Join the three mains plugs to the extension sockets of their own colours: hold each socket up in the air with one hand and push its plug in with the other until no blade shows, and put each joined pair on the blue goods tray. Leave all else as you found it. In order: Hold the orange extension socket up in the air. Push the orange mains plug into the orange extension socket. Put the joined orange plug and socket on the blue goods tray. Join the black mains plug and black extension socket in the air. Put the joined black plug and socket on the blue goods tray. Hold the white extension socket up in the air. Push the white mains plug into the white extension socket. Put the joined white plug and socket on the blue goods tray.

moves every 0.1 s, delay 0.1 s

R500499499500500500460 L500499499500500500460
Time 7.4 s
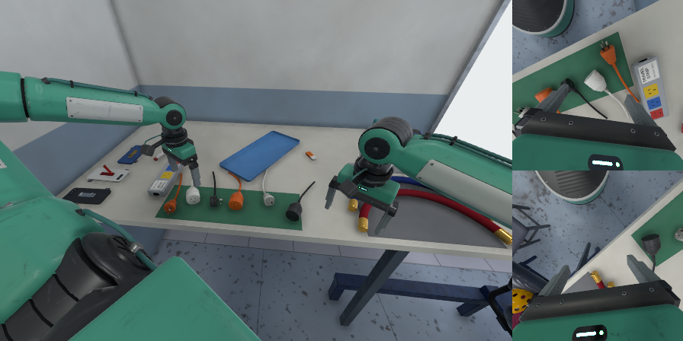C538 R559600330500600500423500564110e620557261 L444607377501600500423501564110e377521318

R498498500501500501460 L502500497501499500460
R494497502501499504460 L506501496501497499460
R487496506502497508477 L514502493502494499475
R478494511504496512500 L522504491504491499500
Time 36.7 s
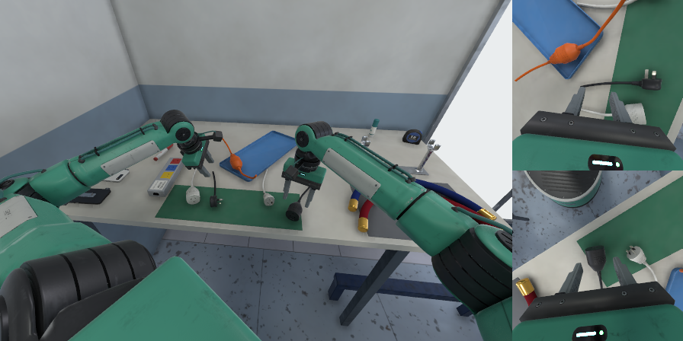C538 R531616360490599493411494544059e582571283 L459613390517592534494535407047e374582321

L510506445495486510500
L510506449495487510500
L507504461496490508500
L504503475496494505500e506487512
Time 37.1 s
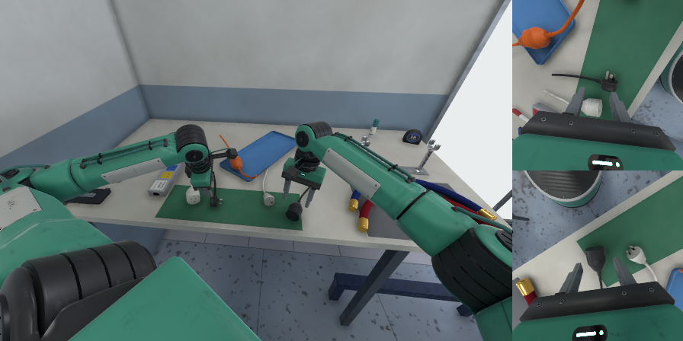C538 R531616360490599493411494544059e582571283 L462615370499595531508531405047e375575326

L502501487e505496507
hold
hold
hold
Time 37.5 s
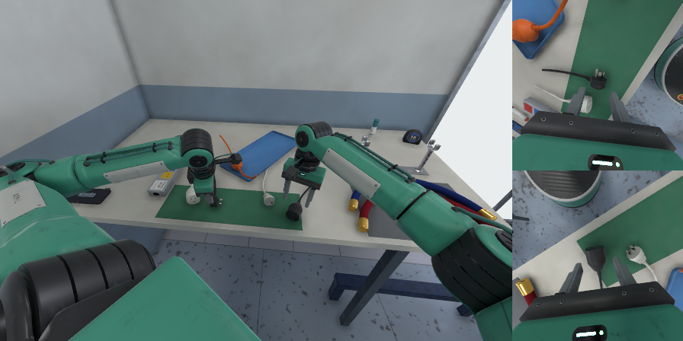C538 R531616360490599493411494544059e582571283 L463615367497596528510528405047e376574328

hold
hold
L500500498
Le501503500
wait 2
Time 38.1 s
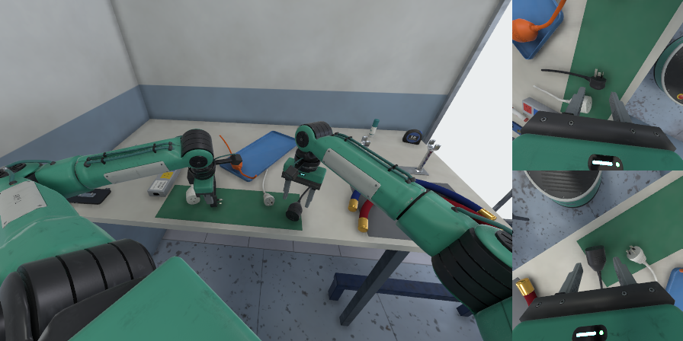C538 R531616360490599493411494544059e582571283 L463616367497596528510528405047e376575327

hold
R501503499 L501503500
R501509499 L501508501501499500500
R502516499 L500515504
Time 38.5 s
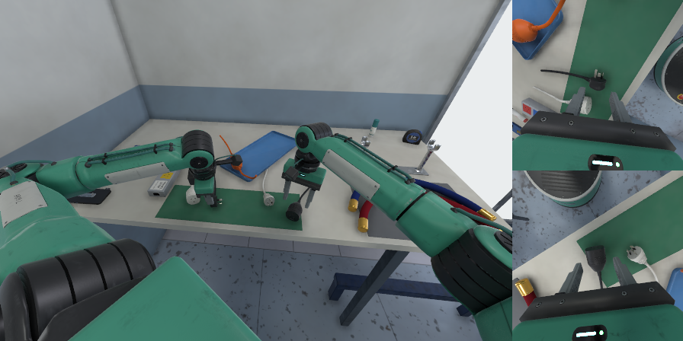C538 R532618360490599493411495544059e582572283 L463618367497596528510529405047e376575328

R502522498499501500500e497509500 L500520505e500506499
R501523498 L500521506501500500500
R499520498 L500518505
R498514498 L500513503
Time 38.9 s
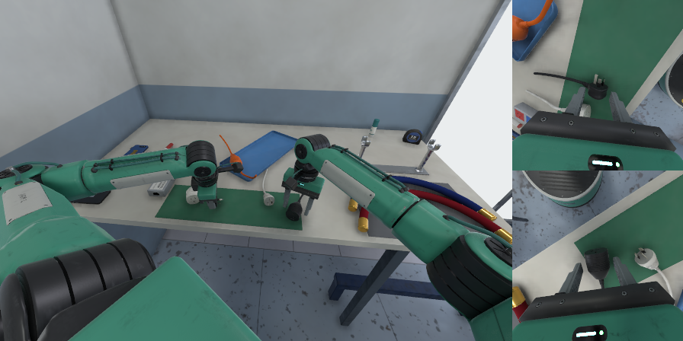C538 R532628360490599492411495545059e581576282 L463626370496596529511529405047e377576328

R499509497 L500508501
R500503498
L500500499
R500499499501500500460 L500499499500500499460
